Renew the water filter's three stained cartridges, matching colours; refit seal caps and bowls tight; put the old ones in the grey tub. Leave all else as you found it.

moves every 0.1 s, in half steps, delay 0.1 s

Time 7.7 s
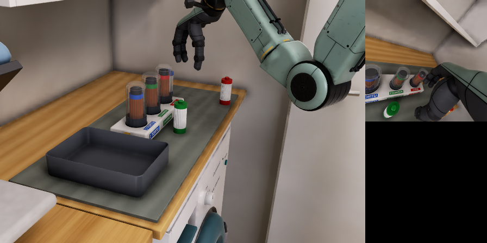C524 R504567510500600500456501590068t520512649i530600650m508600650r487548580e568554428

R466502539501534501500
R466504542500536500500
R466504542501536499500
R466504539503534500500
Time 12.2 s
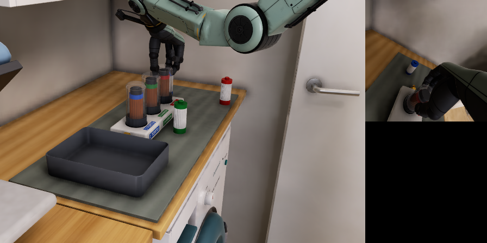C524 R487582532500600500552500585046t524520649i531586650m507585649r487549574e538532447

R499498501501424501500
R500498500501426501500t497543487r500501497
R500498500500428500500
R501500499500430500500r500501497
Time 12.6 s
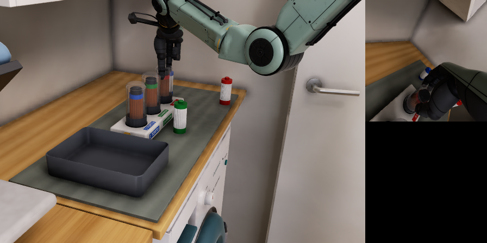C524 R487582532500600500493500600047t521520649i531585650m508586650r486550570e551543442

R503500500501432501500
R506500500500434503500
R506500500499434501500
R504500501500434500500
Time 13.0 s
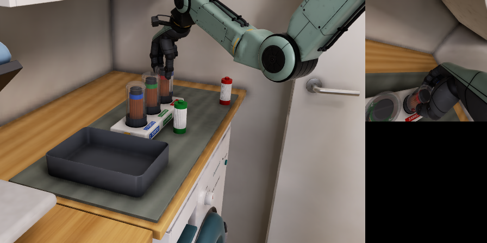C524 R486582532500600500450500586047t520520649i532585650m508586650r486551568e557546442

R504500501500434500500r500501499
R507500502499432501500
R506500503499432501500
R506500503499432501500
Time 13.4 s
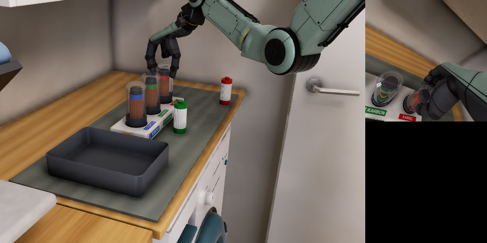C524 R486582532500600501414499551047t520520649i532585650m509586650r486552567e560544448

R507500504497430500500
R507500504497428500500
R506500506497432500500
R506500506500440500500
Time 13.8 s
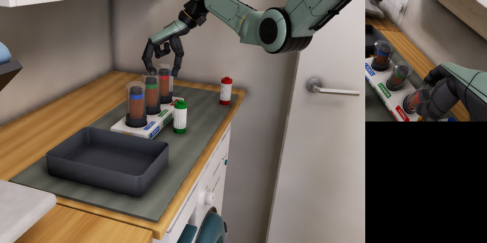C524 R486582531500600500400500500047t520520649i532585650m509586650r486552567e558535460

R506500506500448500500
R507500507499452499500
R506500509499456499500
R506500509499462499500
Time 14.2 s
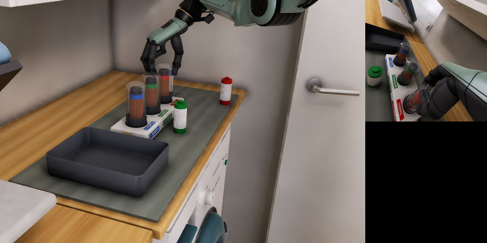C524 R486582531499600500408500461047t521520649i532586650m509586650r486552567e554522471

R506500506499478499500
R504498507499492499500
hold
hold
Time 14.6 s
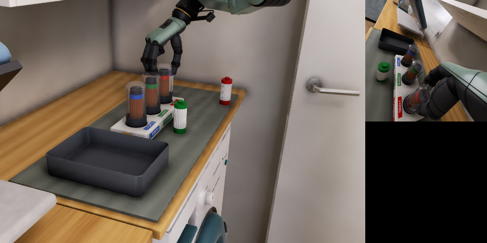C524 R486582531500600500415499448047t521520649i532586650m509586650r486552567e550512477

R501500501500500500500
hold
hold
hold
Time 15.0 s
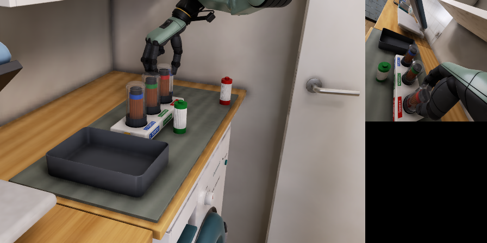C524 R486582531499600500415499448047t521520649i532586650m509586650r486552567e550512477

R500500500500500500500
hold
hold
hold
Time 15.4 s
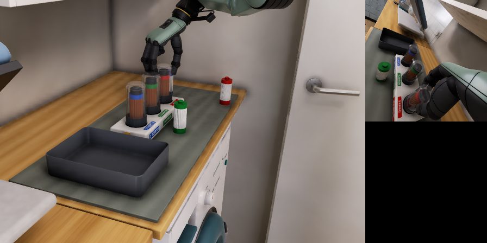C524 R486582531499600501415499448047t520520649i532585650m509586650r486552567e550513476

hold
R500500500500500500500
hold
hold
hold
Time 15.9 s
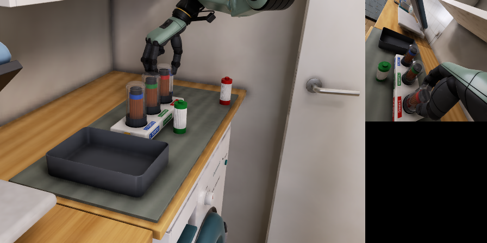C524 R486582531499600501415499447047t520520649i532585650m509586650r486552567e550514476

R501500504499504499500t501527495i498486497m499486496
R504500507497506497500t500505500i500498500m500497500
R504500507497508497500t500499500i500501500m500501500
R504500504499512499500
R506500506499522499500t499499499m500500499
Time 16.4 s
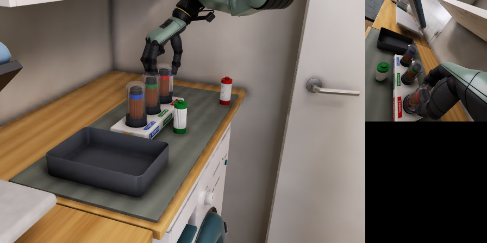C524 R486582532500600500413500451051t521518649i533588650m509589651r486552567e551515475

R506500503499534499500t499499500i499499500
R504502501500546500500t500496500i499502500m500502500
R504502499500552500500t500496500i498505499m500506499r500498505
R503500500499554499500t499497500i498508499m499509499r500497508
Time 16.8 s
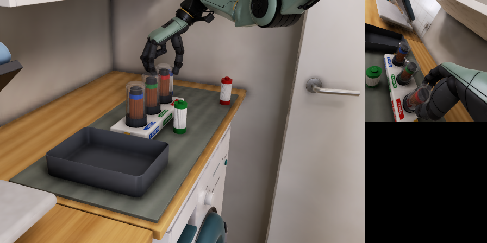C524 R487582532499600500404500472055t520517649i532591651m509590650r486552567e555525469

R500502497499558499500t499499500i498507499m499505500r500497508
R499502496500564500500t499501500i500502500r500499507
R500502497500570500500
R499500499500570500500r500500503
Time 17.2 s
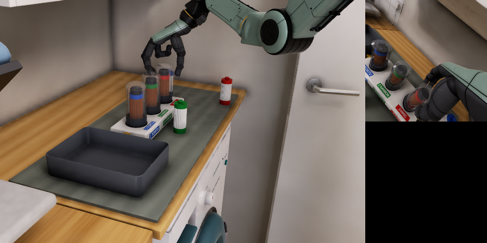C524 R487582532500600500401500517065t520514649i530599649m508597650r487548577e559537458

R499502499500568500500i500499500
R500502500500566500500r500500501
R500502500501566499500
R499502499501566499500
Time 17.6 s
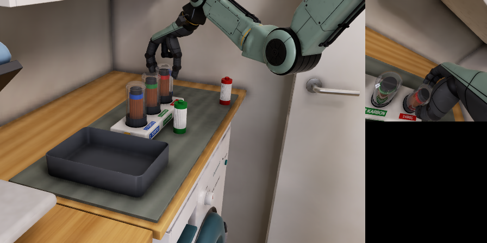C524 R487582532499600499423500564063t519515649i531597650m508597650r487548579e560544447

R499502499501566499500
R500502497500568497500
R499502499500568497500
R500502500500568497500
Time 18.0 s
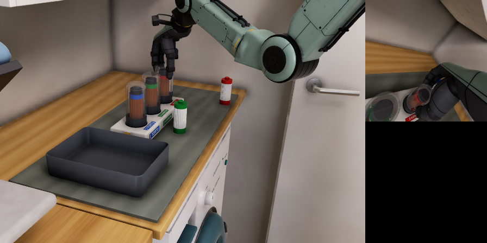C524 R487582532499600500464499593063t519515649i531597650m508597650r487548580e556546441

R500502500500570497500
R500500500500572497500
R499502499499574499500
R499500499499576499500
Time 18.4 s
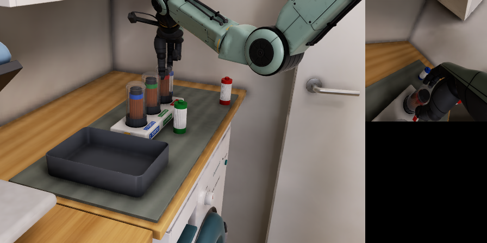C524 R487582532499600501516500599063t519515649i531597650m508597650r487548580e548541442

R500500500500568497500
R500500500499552496500
R501498499499532496500
R501496499500514497500
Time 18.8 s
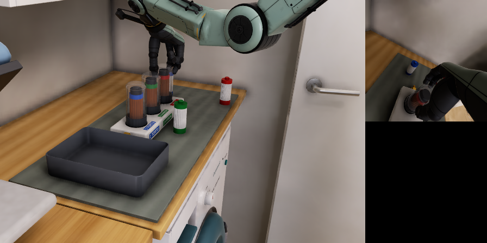C524 R487582532499600501561500579063t519515649i531597650m508597650r487548580e536531448

hold
hold
hold
Rt500504500i500497500m500496500
